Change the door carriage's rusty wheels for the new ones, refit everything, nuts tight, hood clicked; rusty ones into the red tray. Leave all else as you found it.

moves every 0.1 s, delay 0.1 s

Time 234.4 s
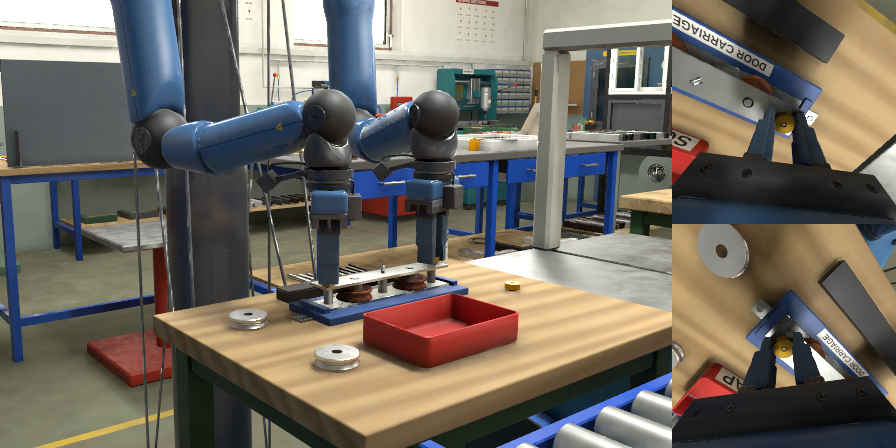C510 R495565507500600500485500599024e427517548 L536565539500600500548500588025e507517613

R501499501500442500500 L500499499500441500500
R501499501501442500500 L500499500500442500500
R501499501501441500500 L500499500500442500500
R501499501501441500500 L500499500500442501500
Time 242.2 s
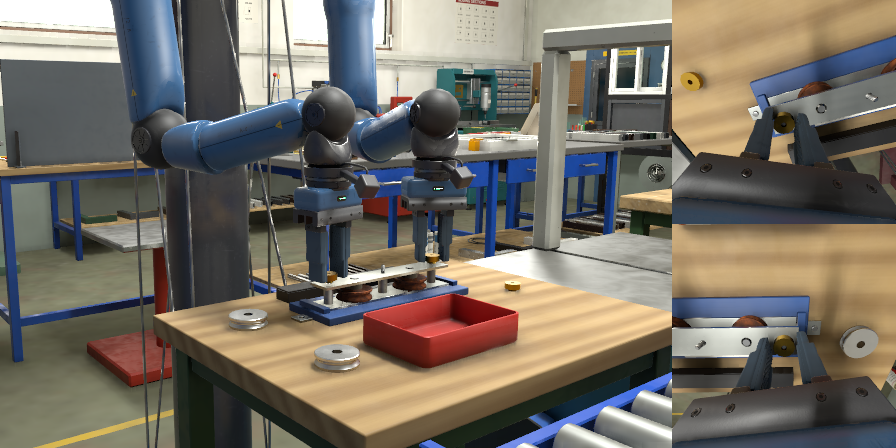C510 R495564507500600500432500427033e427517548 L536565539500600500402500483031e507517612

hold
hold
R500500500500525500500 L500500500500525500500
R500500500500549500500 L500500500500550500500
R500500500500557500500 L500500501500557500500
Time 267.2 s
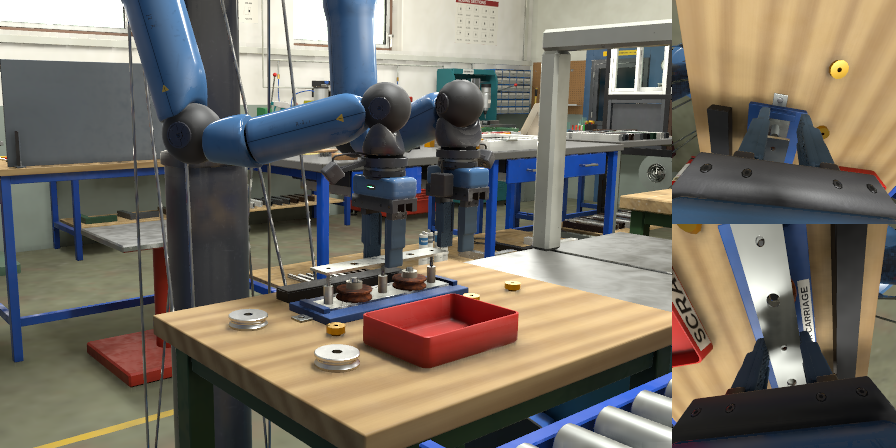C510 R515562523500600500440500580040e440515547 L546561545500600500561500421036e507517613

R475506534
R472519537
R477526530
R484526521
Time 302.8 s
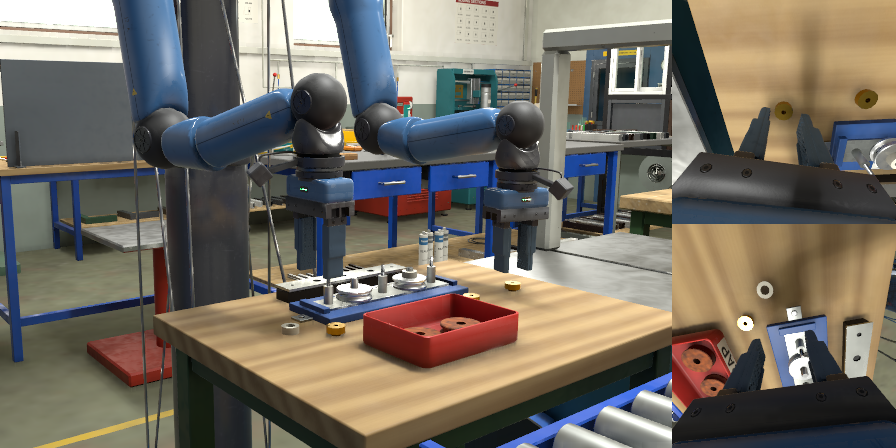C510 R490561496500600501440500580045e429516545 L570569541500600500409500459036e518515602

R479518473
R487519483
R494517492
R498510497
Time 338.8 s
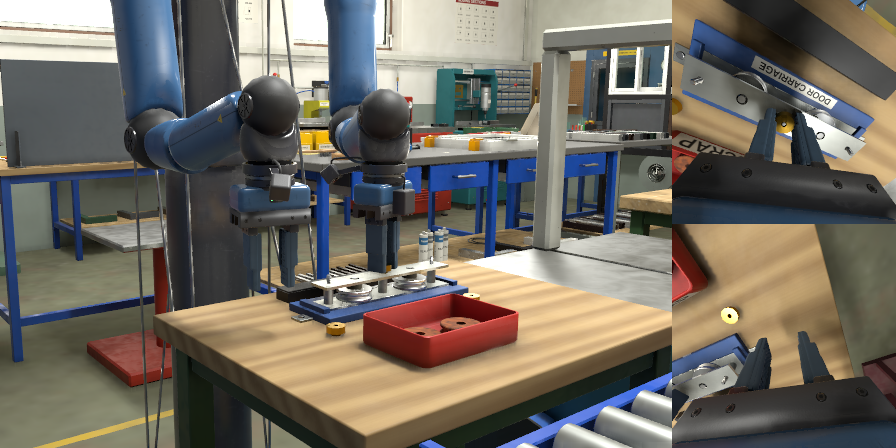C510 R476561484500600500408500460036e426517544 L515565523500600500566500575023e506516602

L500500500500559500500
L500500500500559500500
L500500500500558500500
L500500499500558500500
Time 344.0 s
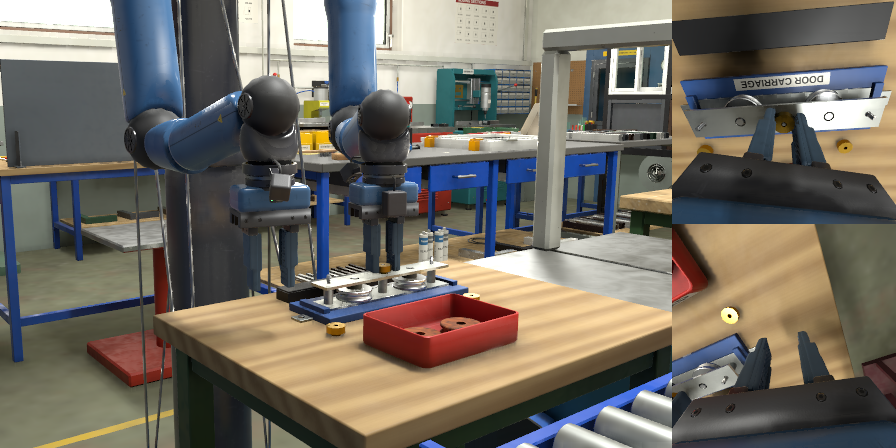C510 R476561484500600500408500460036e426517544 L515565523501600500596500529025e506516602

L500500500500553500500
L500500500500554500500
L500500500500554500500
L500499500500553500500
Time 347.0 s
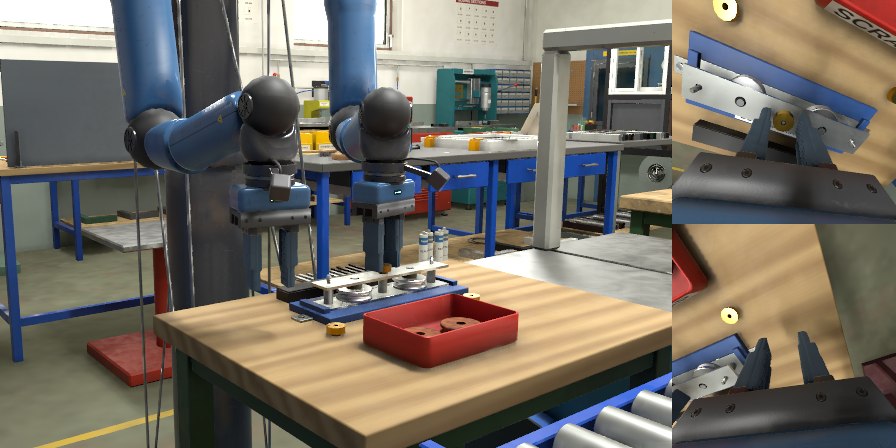C510 R477562484500600500408500460036e426517544 L515564523500600500435500424034e506516602

R528503499500495500500 L505485500500477500500
R535509499500495500500 L511485500500456500503
R535512500500495500500 L520490499500448500500
R529513500500495499500 L528497499500447500500
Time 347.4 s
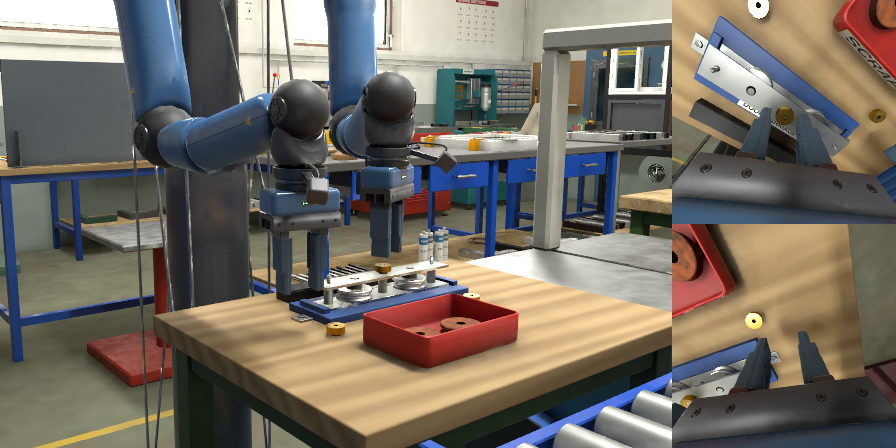C510 R488563483499600500412500453036e432515539 L518558523500600499465499406034e507516601

R519513500500495499500 L531503499501446500500
R510511500500495500500 L531506498500446500500
R505506500 L531509498500447500500
L530511499500447500500
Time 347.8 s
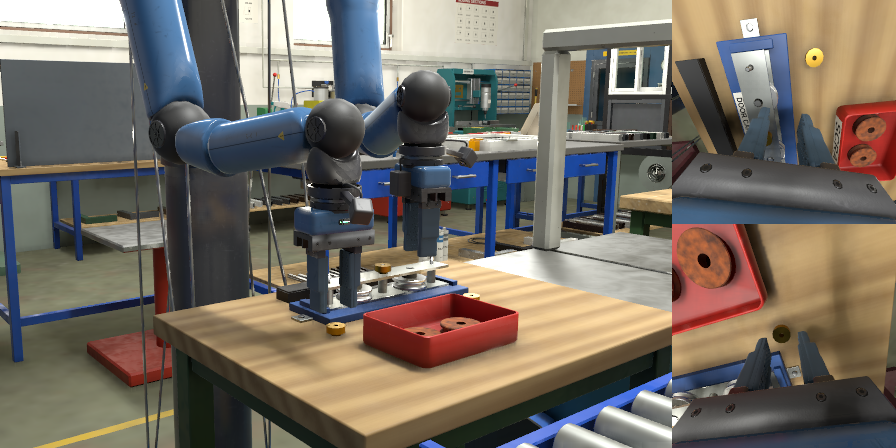C510 R497569483499600501416500446036e438514536 L531559522500600500545500411037e510515598

L528512499500447499500
L526512499500446500500
L522512499500446500500
L517511499500447500500
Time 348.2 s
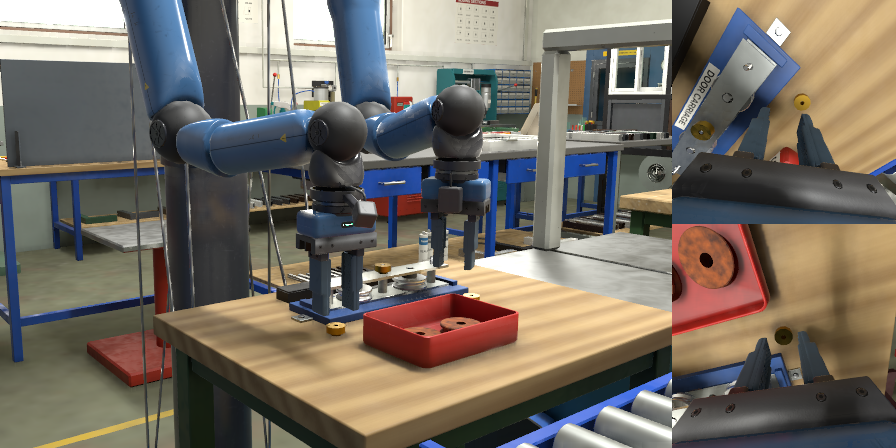C510 R498569484500600500416500446036e438514536 L544564522500600500596500473037e514514595

L511510500500447499500
L506508500500450499500
L502504500500469500500
L501501500500489500500
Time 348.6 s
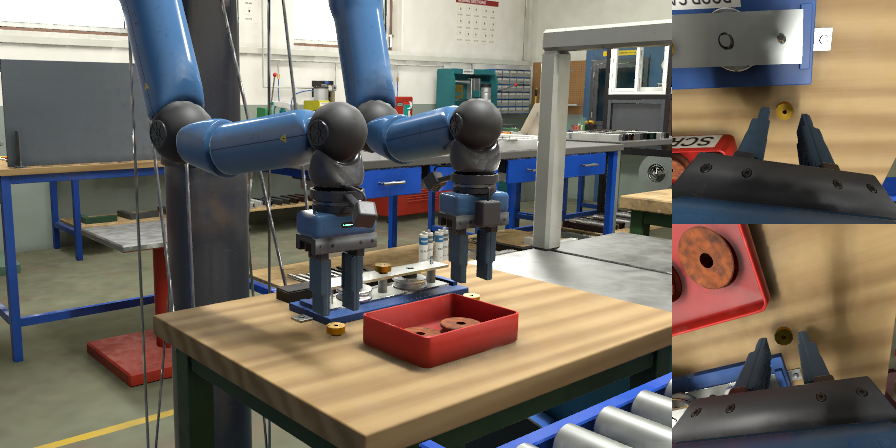C510 R498569484500600500416500446036e438514536 L549569522500600500587500550037e516513594

L500500500
hold
R500501500
R500506500 L500505500
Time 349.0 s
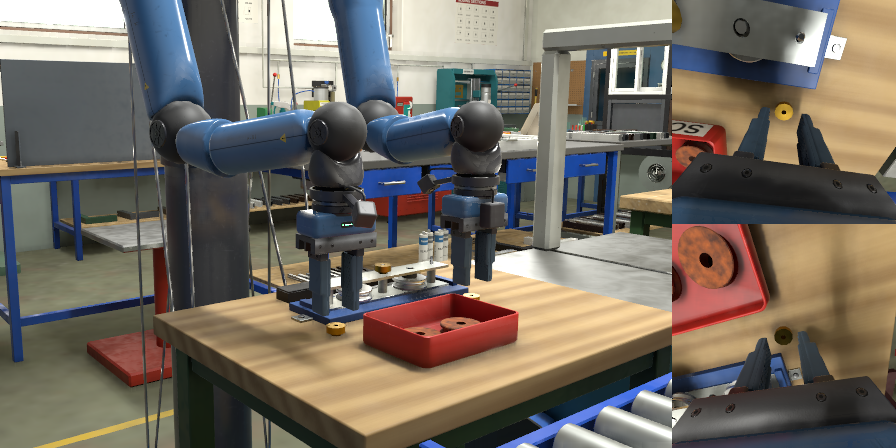C510 R498569484500600500416500446036e438514536 L549569522500600500581500558037e516513594

R500511501 L500512500
R500513501 L499514500
R500513500 L500513500
R500510500 L500510500
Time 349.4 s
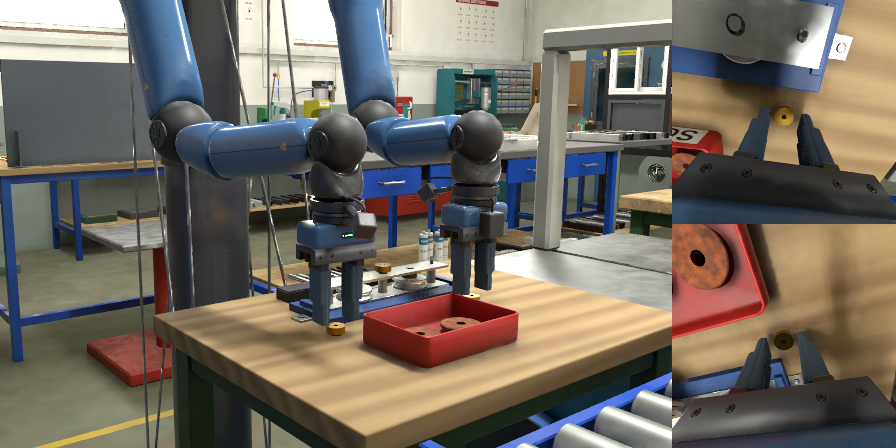C510 R498574484500600500416500446036e438514536 L549574521500600500581500558037e516513594

R500506500 L500506500
hold
hold
R500500500499500499477 L500500500500500500476
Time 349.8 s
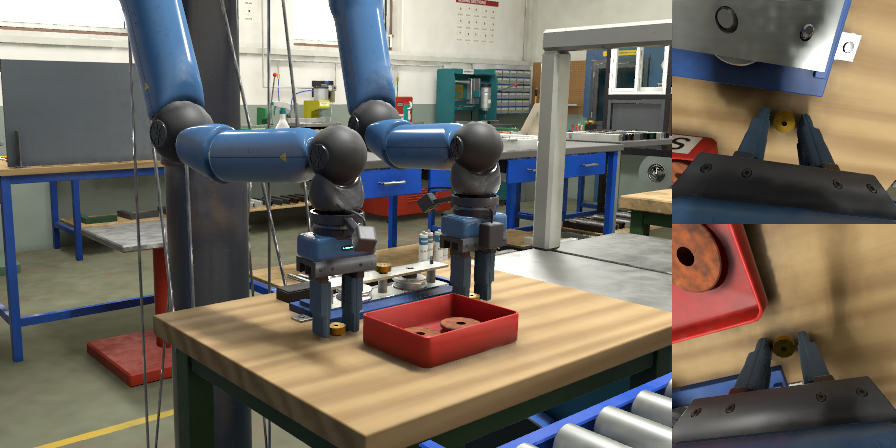C510 R498577484500600501416500446036e438514536 L549577521500600500581500558037e516513594

hold
R499500500500500500500
hold
hold
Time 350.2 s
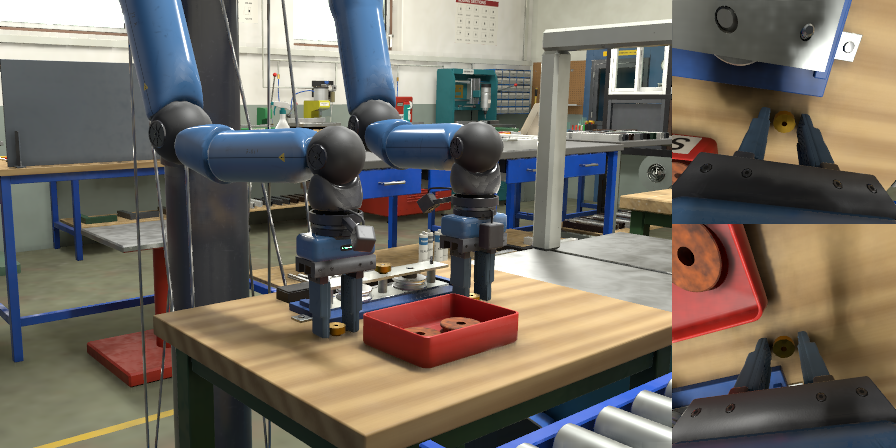C510 R498577484500600500416500446035e438514536 L549577521500600500581500558030e516513594

hold
hold
hold
R500495501 L500495500
R500490502 L499491501500497500500
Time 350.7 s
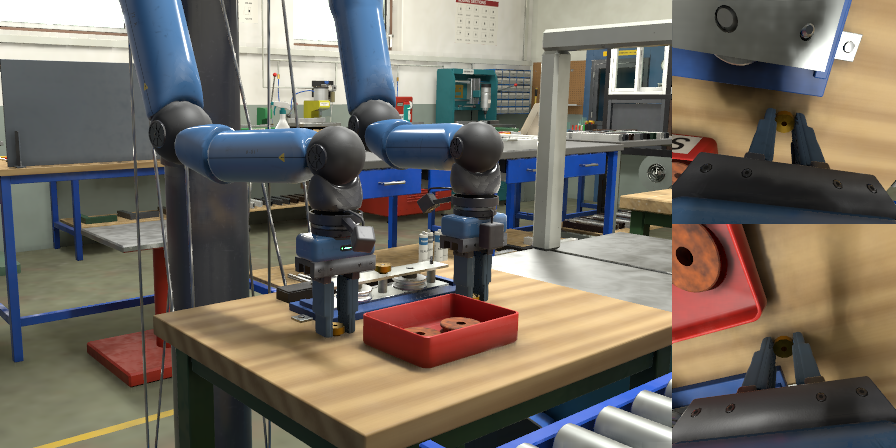C510 R498577484500600500416500446025e438514536 L549577521500600500581500558023e516513594

R499481508500497500500 L498487502500479500500
R498473516500494500500 L497484504500460500500
R497470526500492500500 L494481508500452500500
R496472535501492501500 L491480512500451500500
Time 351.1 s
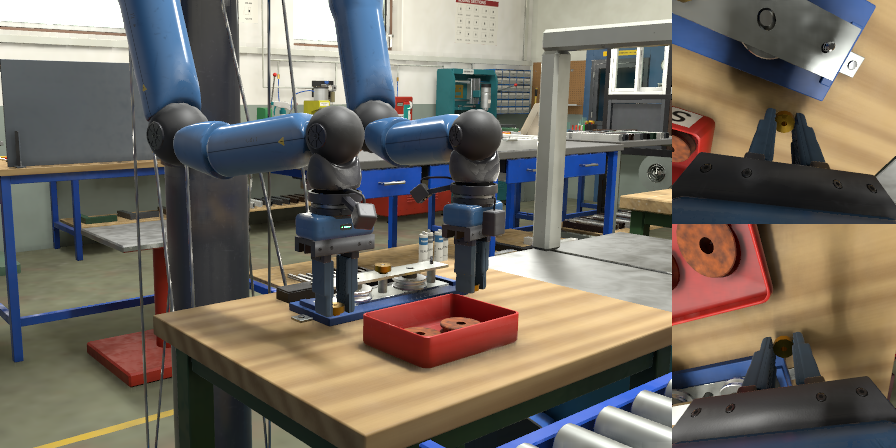C510 R497569487500600500418500442025e436515539 L549572522500600500559500581023e515514595

R496478537501493501500 L490480514500450500500
R496485535500493500500 L489481516500450500500
R497496527500492500500 L487483517500450500500
R498505517501493500500 L486486518500450501500
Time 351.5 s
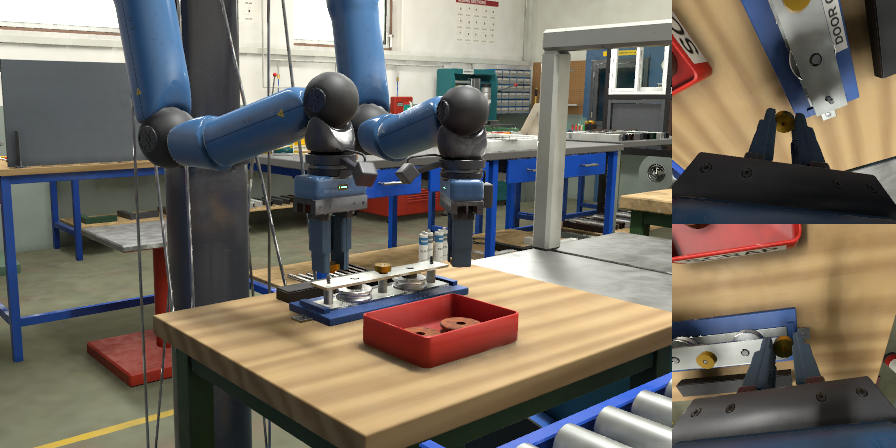C510 R496559502500600499426500433025e430516546 L544563528501600500487500599023e512515600

R499505508501496500500 L487489517500450501500
L488493515501450500500
L489499513501450500500
L492503511500451500500
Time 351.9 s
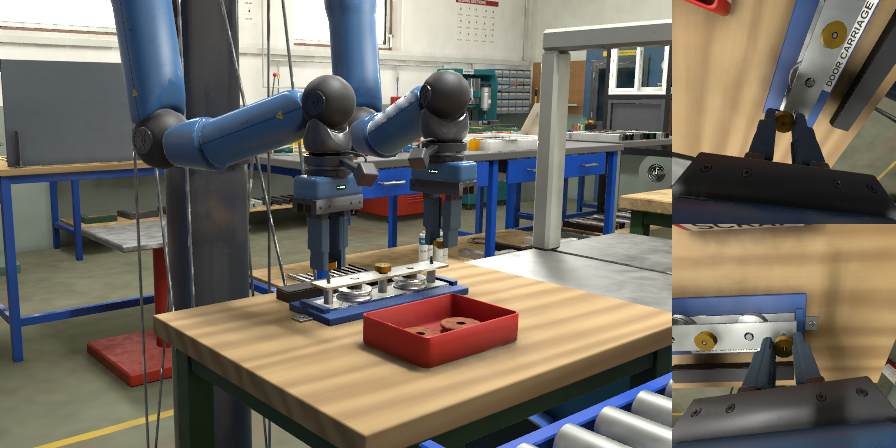C510 R495561507500600500430500428025e428517548 L539558536500600500421500562023e509517607

L495506507500451500500
L497507503500454500500
L499504501500472500500
L500501500500490500500
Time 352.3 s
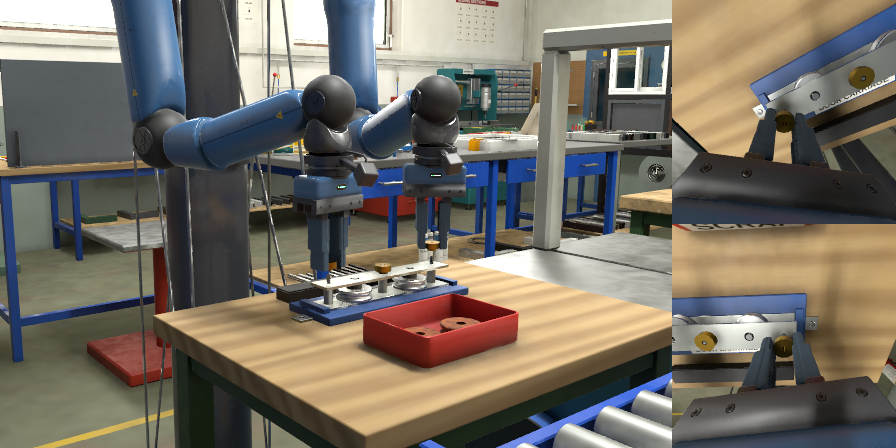C510 R495561507500600500430500428025e428517547 L536560539500600500400500493023e507517611

hold
hold
R500502500 L500502500
R500504500 L500504501
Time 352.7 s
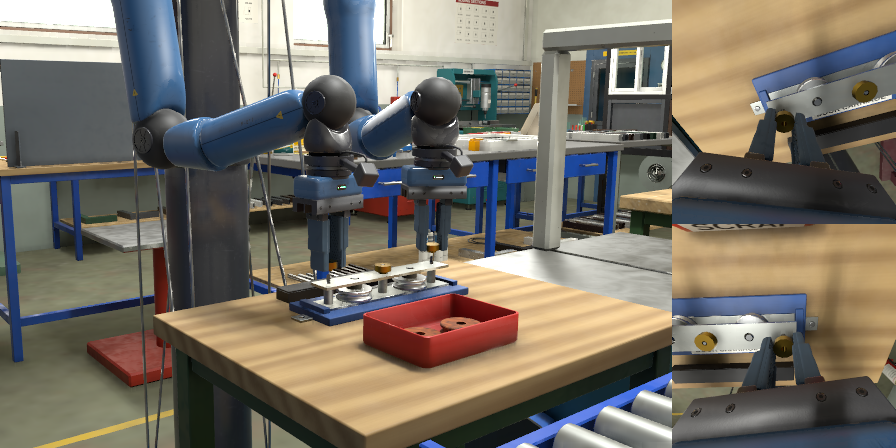C510 R495561507500600500430500428025e428517547 L536560539500600500401500484023e507517611

R500505500 L500505501
R500505501 L500505500
R500506501 L500507500
R500507500 L500507501
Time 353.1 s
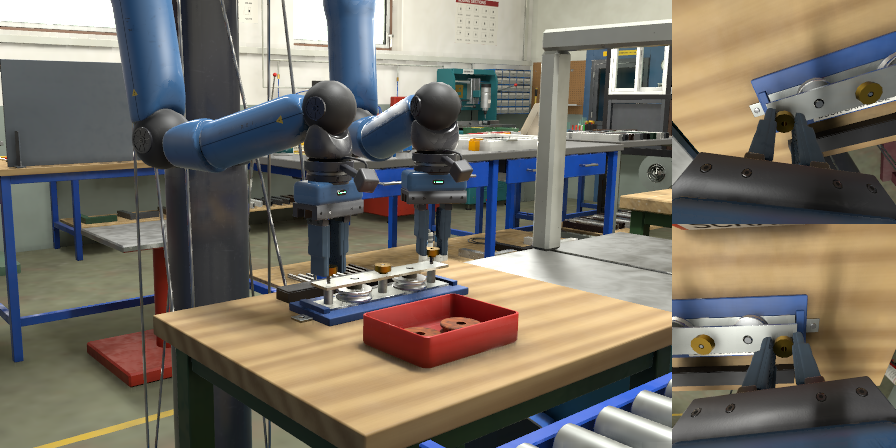C510 R495563507500600500430500428025e428517548 L536563539500600500401500484023e507517612

L500504501
R500501500 L500501500
hold
hold
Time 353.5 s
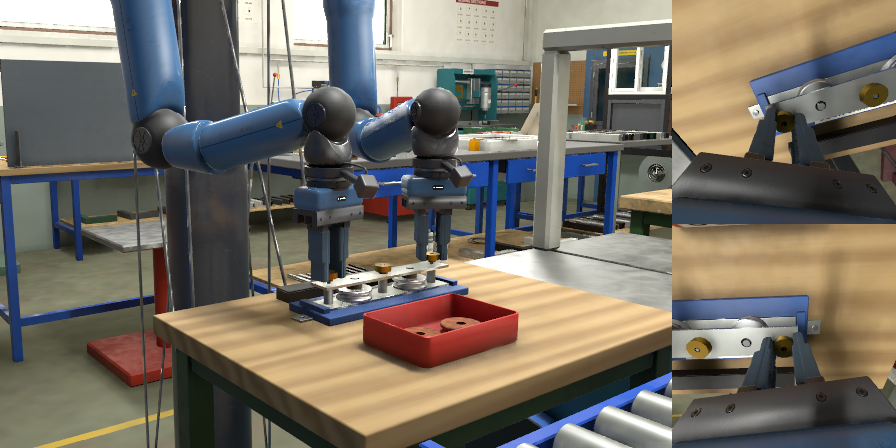C510 R495564507500600500430500428025e427517548 L536564539500600500401500484023e507517612

R500501500500525500500 L500501500500525500500
R500501500500550500500 L500501500500550500500
R500501500500558500500 L500501500500558500500
R500501500500559500500 L500501500500559500500
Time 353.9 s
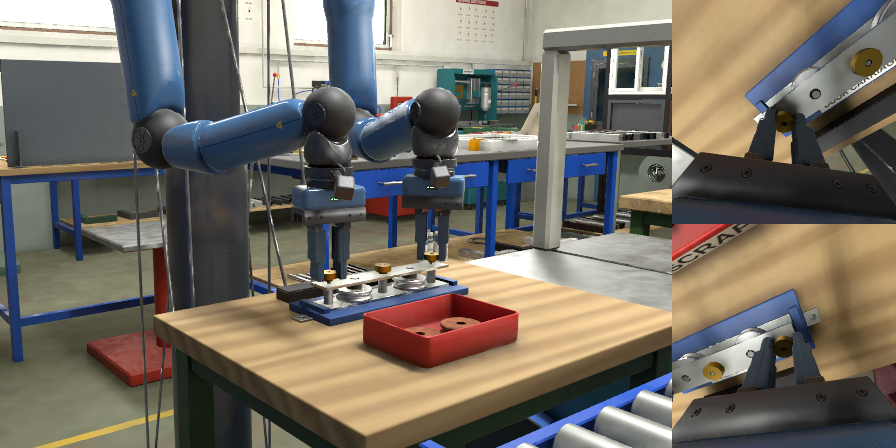C510 R495565507500600500405500469025e427517548 L536564539500600500405500532023e507517612

R500501500500559500500 L499501500500559500500
R500501500500559500500 L499501500500559500500
R500501500500559500500 L499501500500559500500
R500501500500559500500 L499501500500559500500
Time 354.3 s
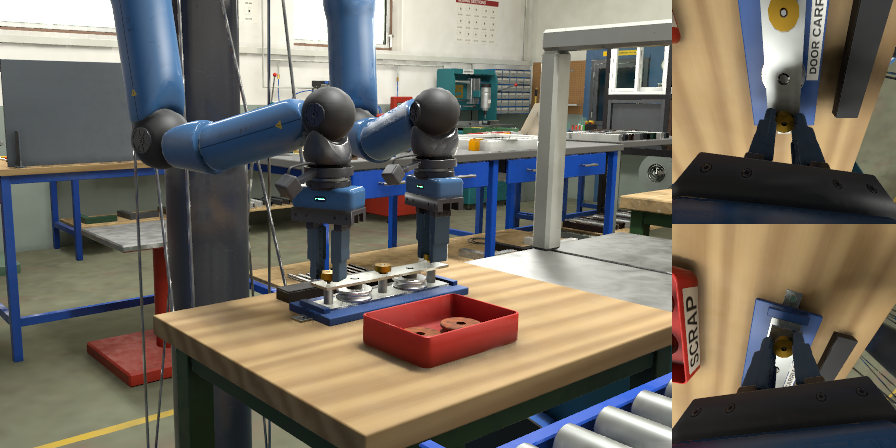C510 R495565507500600500416500555025e427517548 L536564539500600500465500594023e507517612

R500501500500559501500 L499501501500559500500
R500501500500559501500 L499501501500559500500
R500501500500559500500 L499501501500559500500
R500501500500559500500 L499501501500559500500
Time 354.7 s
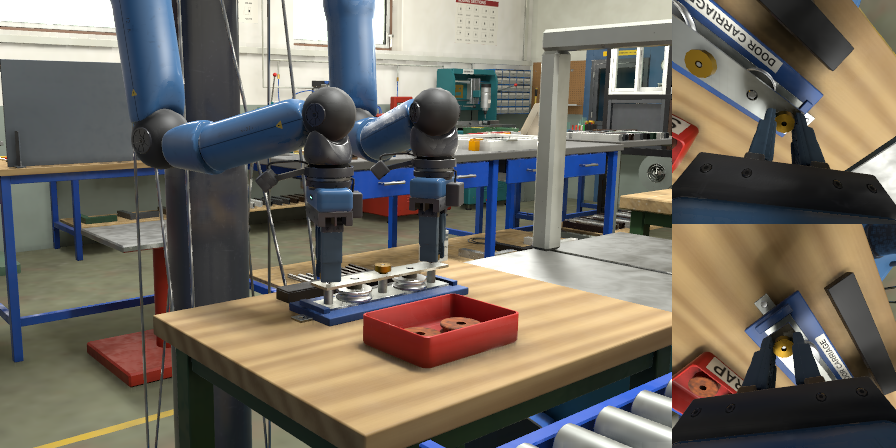C510 R495565507500600500490500600025e427517548 L536564539501600500551500586023e507517612

R500501500500559500500 L499501501500559500500
R500501500500559500500 L499501501501559500500
R500501500500559500500 L499501501501559500500
R500501500500559500500 L500501501500560500500
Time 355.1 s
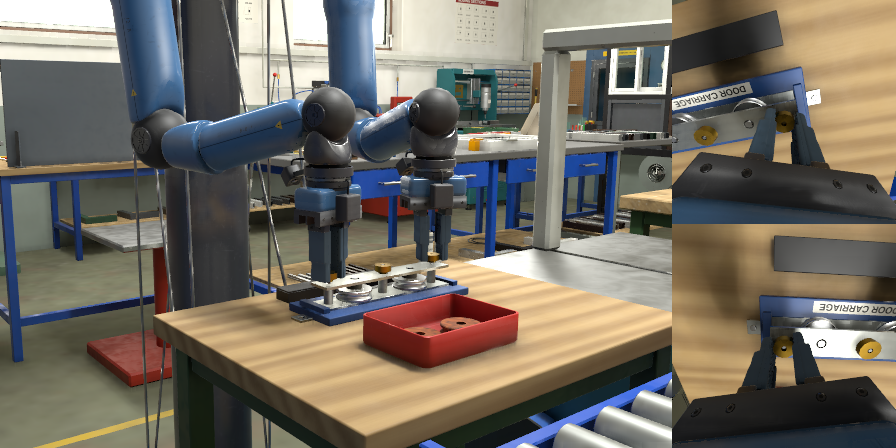C510 R495565507500600500572500570025e427517548 L536565539501600500599500513023e507517612

R500501500500559500500 L500501501500559500500
R500501500500559500500 L500501501501558500500
R500501500500559501500 L500501501501559500500
R500501500500559501500 L500501501500559500500
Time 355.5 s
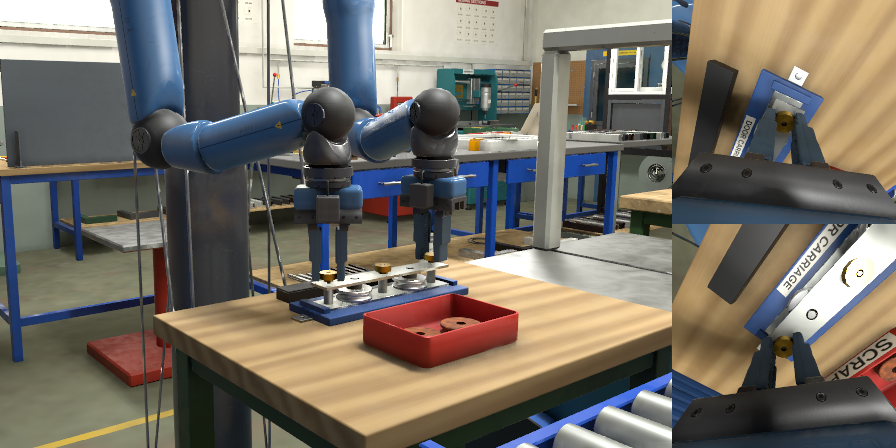C510 R495565507500600500599500487025e427517548 L536565539500600500572500430023e507517612

R500501500500559500500 L500501501500558500500
R500501500500559500500 L500501501500558500500
R500501500500559500500 L500501501500558500500
R500501500500558500500 L500501501500558500500
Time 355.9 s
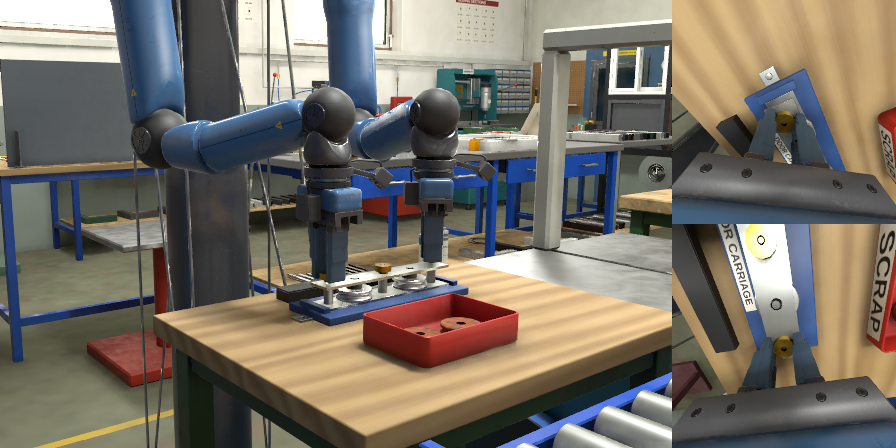C510 R495565507500600500552500415025e427517548 L536565539500600500490500400023e507517612

R500501500500559500500 L500501501500559500500
R500501500500555500510 L500502500500554500510
R500501500500534500507 L500502500500533500508
L500501500500512500500
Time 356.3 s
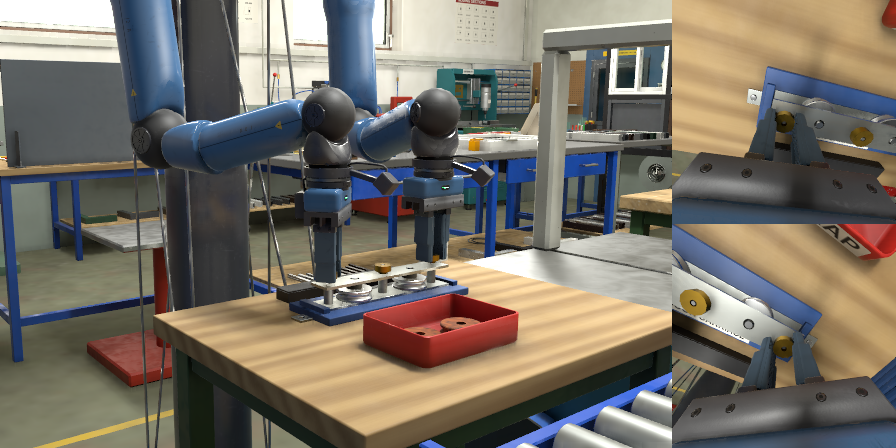C510 R495565507500600500473500404025e427517548 L536565539500600500421500439024e507517612

R500501500500502500500
R500500500
L500500500
hold
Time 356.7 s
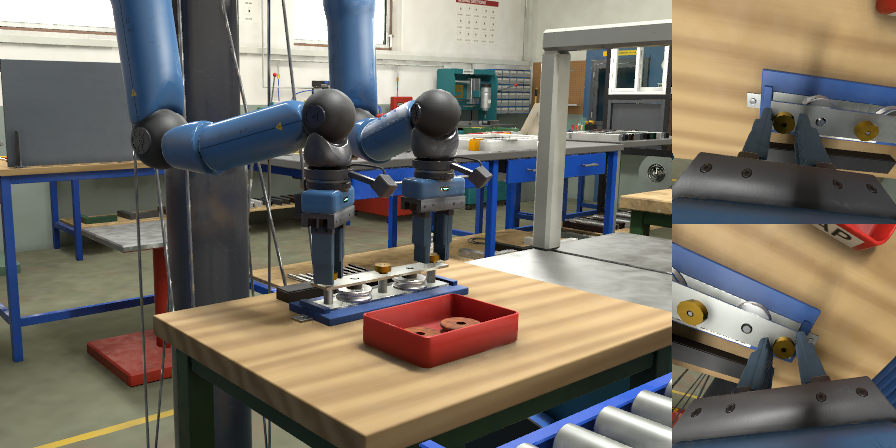C510 R495565507500600500469500405032e427517548 L536565539500600500418500443031e507517612

hold
hold
hold
R500500500500475500500 L500500500500475500500
R500500500500451500500 L500500500500450500500
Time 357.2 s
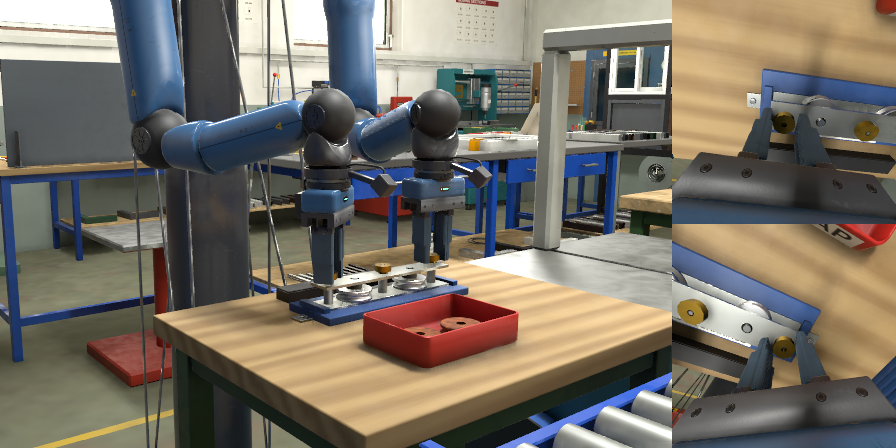C510 R495565507500600500469500405032e427517548 L536565539500600500418500443031e507517612

R500500500500443500500 L500499500500443500500
R500499500500442500500 L500499500500443500500
R500499500500442500500 L500500500500442500500
R500500500500443500500 L500500500500443500500
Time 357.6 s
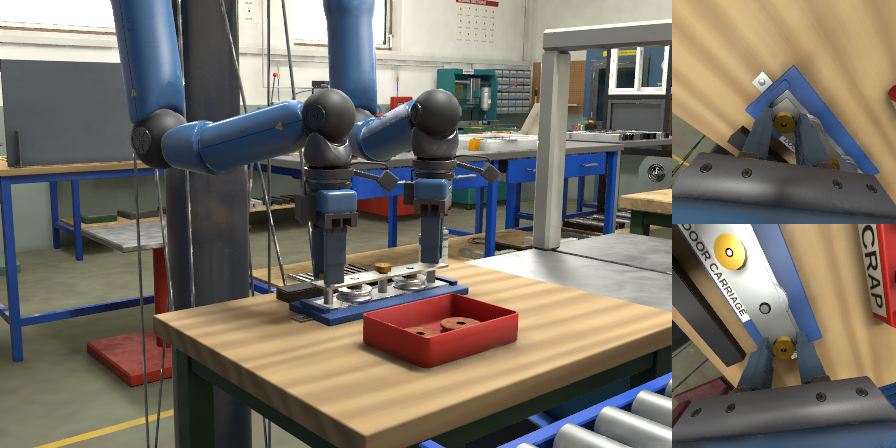C510 R495565507500600500548500412032e427517548 L536565539500600500486500401031e507517612

R500500500500443500500 L500500500500443500500
R500500500500442500500 L500500500500442500500
R500500501500442500500 L500499500500442500500
R500500501500443500500 L500499500500443500500
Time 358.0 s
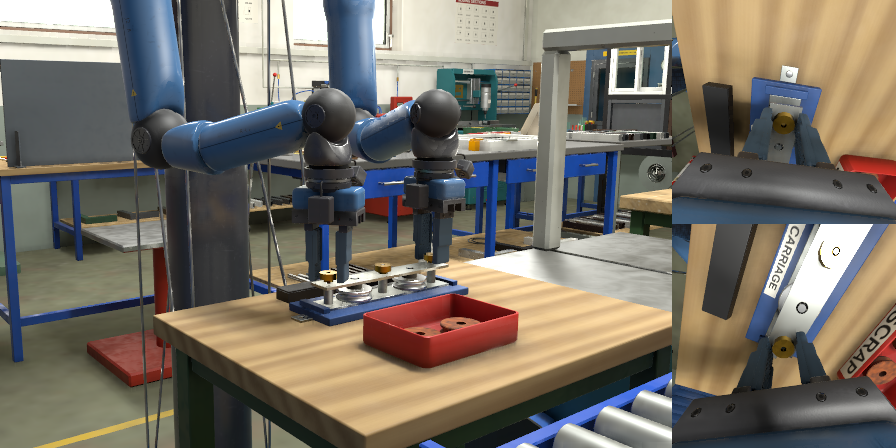C510 R495565507500600500598500482032e427517548 L536565539500600499568500426031e507517612

R500499500500443500500 L500500500500443500500
R500499500500442500500 L500500500500442500500
R500500500500442500500 L500500500500442500500
R500500500500443501500 L500500500500443500500
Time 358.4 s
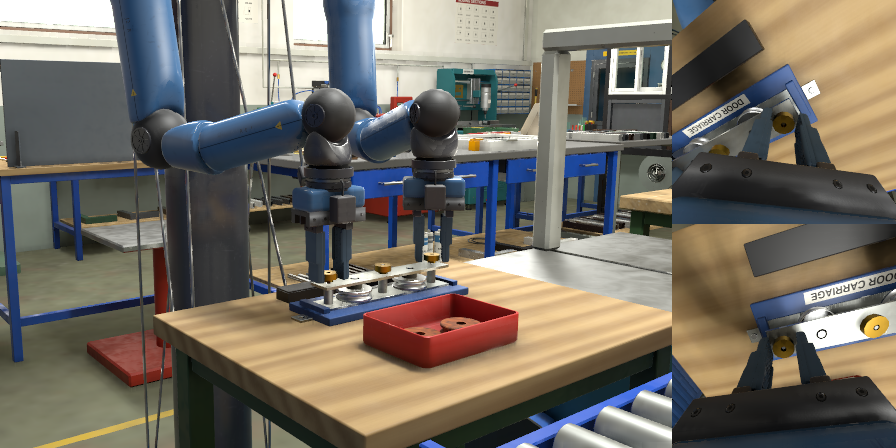C510 R495565507501600500576500565032e427517548 L536565539501600500600499506031e507517612

R499500500500443501500 L500499500500443501500
R500499500500442500500 L500499500500442501500
R500499500500442500500 L500500500500442500500
R500500500500443500500 L499500500500443500500
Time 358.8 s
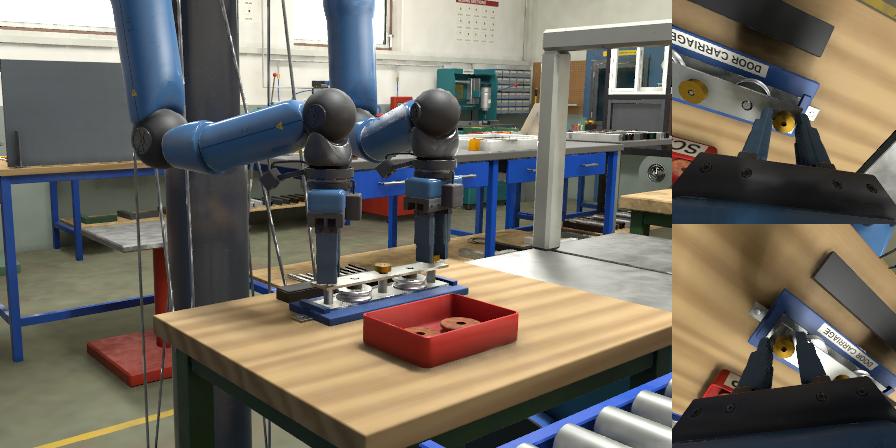C510 R495565507500600500498500600032e427517548 L536565539500600500558500581031e507517612

R500500500500443500500 L499500500500443500500
R500500500501442500500 L500499500500442500500
R500499500501442500500 L500499500500442500500
R500499500500443500500 L500500500500442500500
